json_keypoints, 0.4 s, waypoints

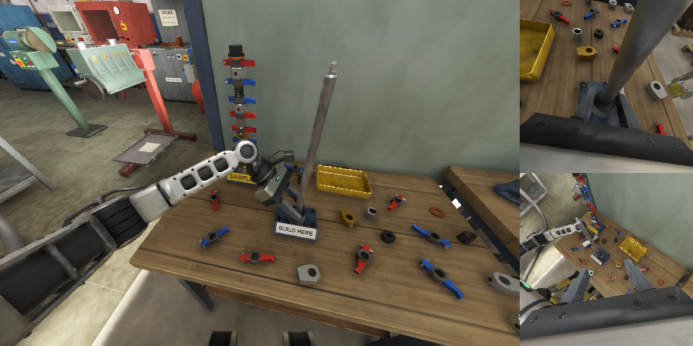R 302 -299 481, 49 42 -76, 65 -76 0, 64. L 412 -104 62, -32 -69 -64, -91 42 0, 38. Base. Head 0 42. Camera 124 0 447, 75 0 -66, 0 -100 0
{"right": {"points": [242.3, -348.6, 573.0, 274.6, -266.7, 481.2, 328.6, -330.5, 481.5]}, "left": {"points": [450.3, -21.0, 139.2, 385.2, -92.1, 62.0, 438.1, -116.6, 62.0]}, "base": [0.0, 0.0, 0.000], "head": [0.000, 0.727]}

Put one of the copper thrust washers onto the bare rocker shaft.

{"right": {"points": [241.9, -348.4, 571.4, 275.6, -267.1, 479.7, 328.5, -331.8, 479.9]}, "left": {"points": [452.5, -17.4, 140.3, 379.1, -84.2, 62.8, 448.2, -116.5, 62.8]}, "head": [0.000, 0.725]}
